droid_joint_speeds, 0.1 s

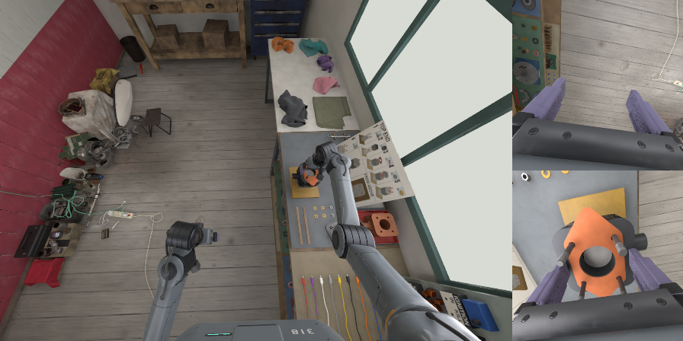R joints 27 6 6 57 -31 -84 22, 570 -302 184, 0 0 -100, -1 100 0, 92. L joints -29 7 -11 135 1 -105 12, 251 200 288, 0 0 -100, 0 100 0, 94. Torso joints 778. Base. Head -2 66. Camera 219 -2 1007, 40 -1 -92, -3 -100 0

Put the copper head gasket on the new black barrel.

[-0.03, -0.09, 0.19, 0.30, -0.14, -0.32, 0.03, 0.02, 0.01, 0.00, 0.00, 0.00, 0.00, 0.00, 0.00, 0.00, -0.001, 0.000, 0.000, 0.00, 0.00, 0.00]
